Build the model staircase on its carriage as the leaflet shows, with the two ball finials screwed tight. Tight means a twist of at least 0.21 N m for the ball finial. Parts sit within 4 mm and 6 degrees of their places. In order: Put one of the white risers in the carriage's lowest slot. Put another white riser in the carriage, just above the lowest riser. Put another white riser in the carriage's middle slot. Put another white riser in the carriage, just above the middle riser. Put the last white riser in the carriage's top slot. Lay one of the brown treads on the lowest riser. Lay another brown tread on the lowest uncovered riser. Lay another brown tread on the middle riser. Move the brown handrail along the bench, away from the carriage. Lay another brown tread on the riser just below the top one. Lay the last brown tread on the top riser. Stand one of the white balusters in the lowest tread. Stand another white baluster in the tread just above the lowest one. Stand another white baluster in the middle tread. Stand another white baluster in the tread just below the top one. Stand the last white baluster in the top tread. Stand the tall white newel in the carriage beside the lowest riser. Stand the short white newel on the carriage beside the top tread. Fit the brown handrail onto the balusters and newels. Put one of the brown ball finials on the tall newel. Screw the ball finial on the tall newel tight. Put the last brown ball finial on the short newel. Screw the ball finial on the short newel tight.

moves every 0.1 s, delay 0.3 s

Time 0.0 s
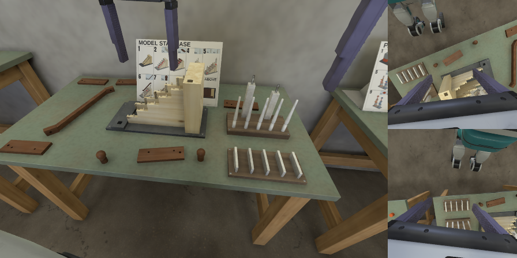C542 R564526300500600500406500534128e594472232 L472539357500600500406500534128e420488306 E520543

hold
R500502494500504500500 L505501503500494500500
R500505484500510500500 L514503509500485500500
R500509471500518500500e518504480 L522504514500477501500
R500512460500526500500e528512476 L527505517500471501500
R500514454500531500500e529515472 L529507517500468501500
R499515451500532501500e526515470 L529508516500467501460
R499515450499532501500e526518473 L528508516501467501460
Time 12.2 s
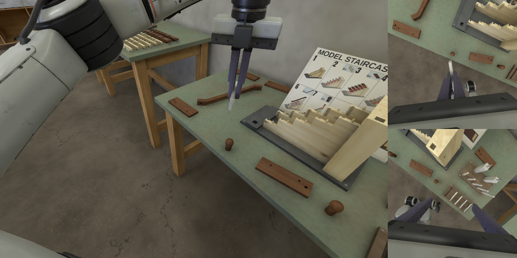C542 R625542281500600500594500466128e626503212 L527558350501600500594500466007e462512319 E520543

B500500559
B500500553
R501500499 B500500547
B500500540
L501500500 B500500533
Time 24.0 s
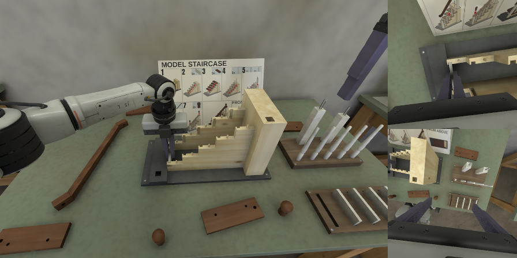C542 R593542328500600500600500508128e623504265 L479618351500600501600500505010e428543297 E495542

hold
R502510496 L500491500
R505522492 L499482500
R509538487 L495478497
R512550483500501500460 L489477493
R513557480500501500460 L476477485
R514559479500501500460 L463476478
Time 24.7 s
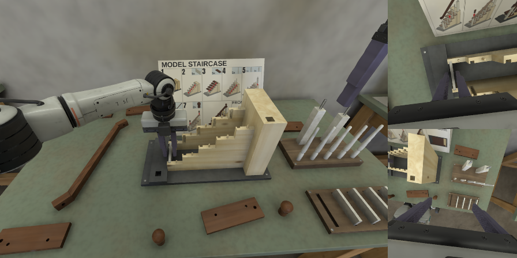C542 R594547326500600500600500508128e625506263 L479615351500600501600500505022e427541297 E495542

R514560479 L454477473499499500500
R513560479 L451476470
R513559479500500500460 L450475469
R513556479500501500460 L450475469
R511546483500501500460 L450476469
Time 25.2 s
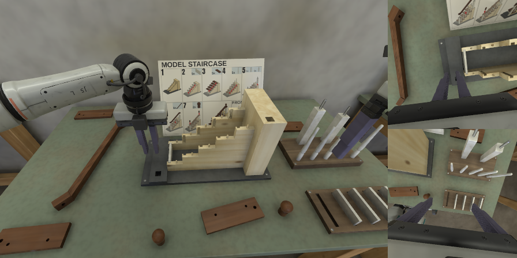C542 R601578316500600500600500506113e635525250 L464602342500600501600500506022e408535291 E495542

R508535488500500500460 L449475469499499500500
R504526494500500500478 L449475469
R502519498 L450475469
R501510500 L450476469498500501500
L450476470
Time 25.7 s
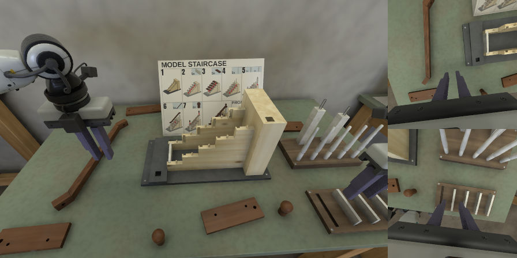C542 R607605306500600500600500506034e638536237 L437588325501600501600499507022e383530272 E495542

L452477471499499500500
L457478473
L467484480
R500500500 L479490488
L489495494
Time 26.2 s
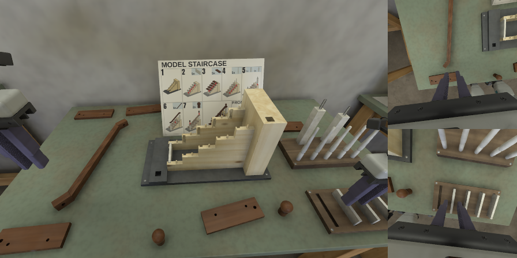C542 R608610305500600500600500506030e638536237 L410575309501600501600499508022e368528249 E495542

hold
hold
hold
R500506500
R500512500
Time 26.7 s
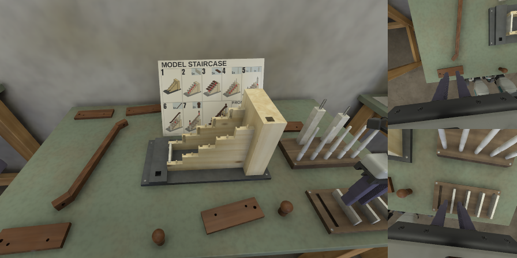C542 R607610305500600500600500506030e638537237 L399570302501600500600499508022e365528240 E495542

R501516500
R501517500
R500516500
R500513500
R500507500
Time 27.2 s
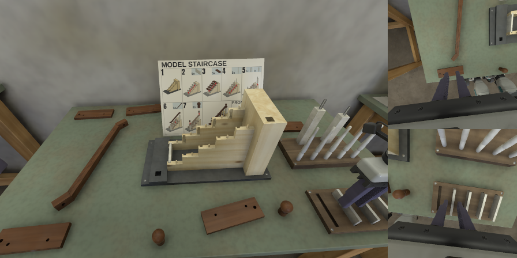C542 R608615305500600500600500506030e638536237 L399570302500600500600500508022e366528240 E495542

R500502500
hold
R500500500500500500470
hold
hold
hold
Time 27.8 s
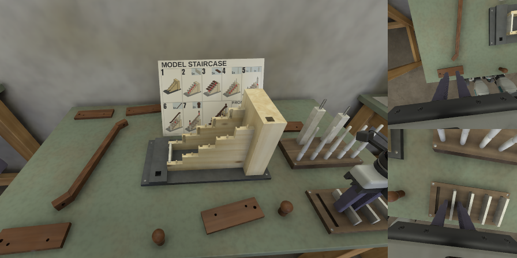C542 R608620305500600500600500506030e638536239 L399570302500600500600500508022e366528240 E495542

hold
hold
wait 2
R499491500
R496481501
R482476503
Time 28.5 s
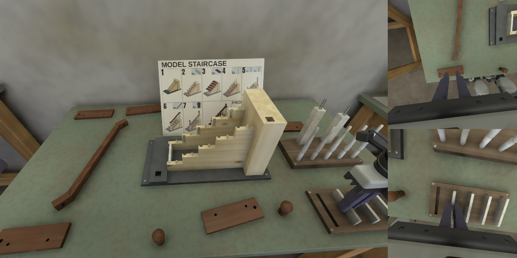C542 R608620305500600500600500506007e638536239 L399570302500600500600500508022e366528240 E495542

R467474506
R455470509
R448467509
R445466509
R444466509
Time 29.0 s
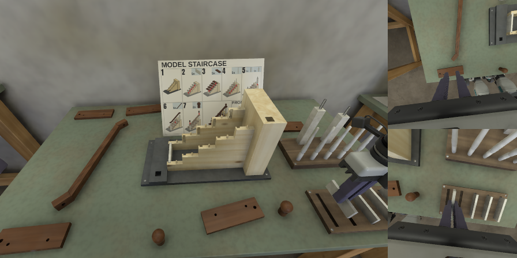C542 R598609307500600500600500505007e637534242 L399570302500600500600500508022e366528240 E495542

R444466510e477470543
R444466510 Le500498499
R445465510
R445466510 L500500500500500500500
R445467510
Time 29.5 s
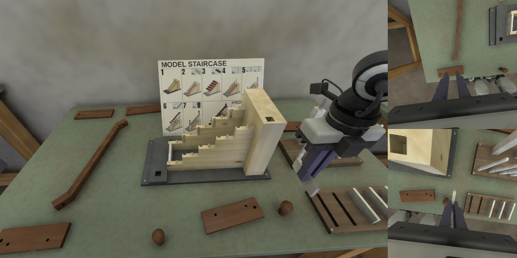C542 R567590313501600500600499506007e629521265 L399570302500600500600500508022e366528240 E495542

R444468512 L500500500
R442474516
R441484520e447483527
R443499526
R447512532
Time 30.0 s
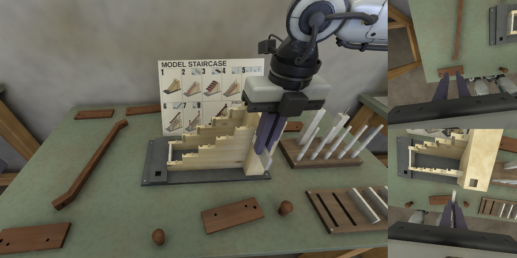C542 R536572319500600500600500505007e607506286 L399570302500600500600500508022e366528240 E495542

R453526536
R459536538
R464541538
R468541537
R474535531
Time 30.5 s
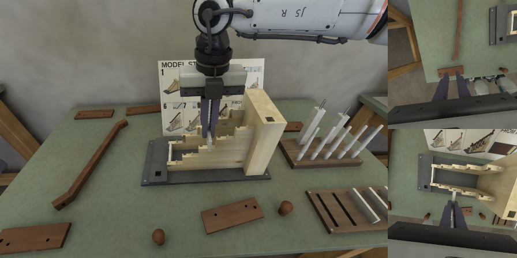C542 R507576335500600499600500505007e577505300 L399570302500600500600500508022e366528240 E495542

R482528523
R491523514
R497519507
R500511503
hold
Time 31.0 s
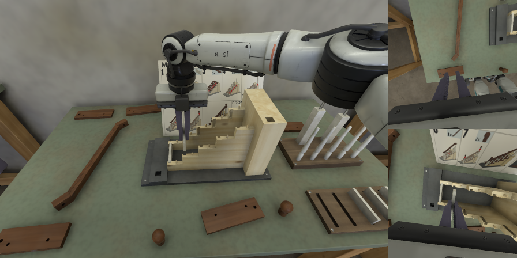C542 R492595350500600499600500505007e553519306 L399570302500600500600500508022e366528240 E495542

hold
hold
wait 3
R501502502
R502503503
R501504501
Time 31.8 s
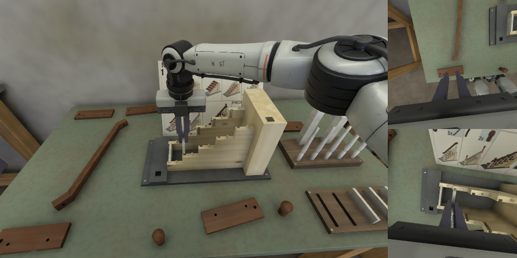C542 R492598351500600500600500506007e552522306 L399570302500600500600500508022e366528240 E495542

R500503500501500500500
R501502500
R501501501
R500501501
R498501500
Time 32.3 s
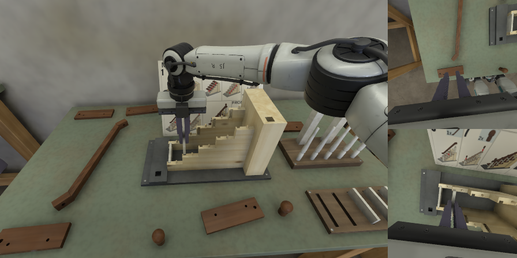C542 R492600352500600501600500506007e552523307 L399570302500600500600500508022e366528240 E495542

R499501499
R500501498
R501501499
R501501500
R501502501
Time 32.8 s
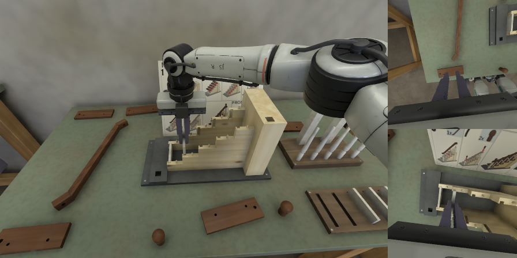C542 R492600352500600501600500506007e552523307 L399570302500600500600500508022e366528240 E495542

R500502501
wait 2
R500500501
R500497501
R500494501
R500494500
R500496500
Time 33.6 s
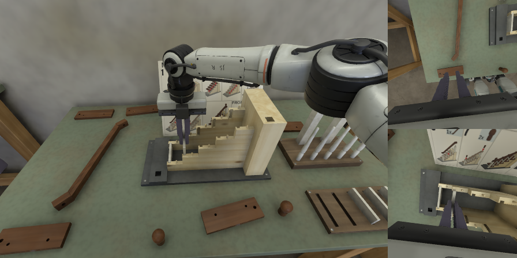C542 R492601352500600501600500506007e552523307 L399570302500600500600500508022e366528240 E495542

hold
hold
hold
hold
hold
